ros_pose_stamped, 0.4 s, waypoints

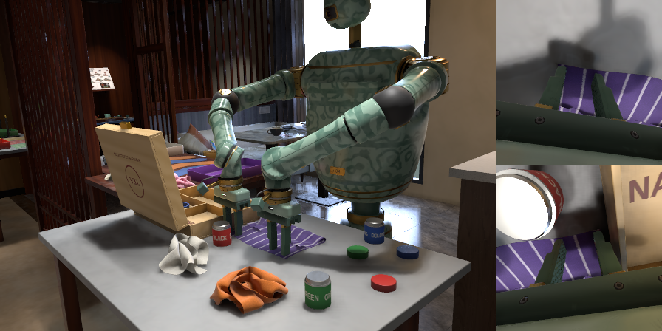R 517 -74 18, 0 1 -100, -1 -100 -1, 38. L 517 115 20, 2 1 -100, -1 -100 -1, 35. Base. Camera 1170 835 437, -61 -77 -21, -78 63 -5
right_pose: {position: {x: 0.5174, y: -0.0744, z: 0.0177}, orientation: {x: -1.000, y: 0.004, z: 0.001, w: 0.003}}
right_gripper: {position: 0.0380}
left_pose: {position: {x: 0.5166, y: 0.1154, z: 0.0198}, orientation: {x: -1.000, y: 0.005, z: -0.008, w: 0.003}}
left_gripper: {position: 0.0352}
base: {forward: 0.0000, left: 0.0000, turn_left: 0.000}

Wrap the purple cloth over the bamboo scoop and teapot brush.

right_pose: {position: {x: 0.5175, y: -0.0741, z: 0.0141}, orientation: {x: -1.000, y: 0.007, z: 0.002, w: 0.005}}
left_pose: {position: {x: 0.5166, y: 0.1152, z: 0.0152}, orientation: {x: -1.000, y: 0.005, z: -0.008, w: 0.003}}
base: {forward: -0.0001, left: 0.0000, turn_left: 0.000}
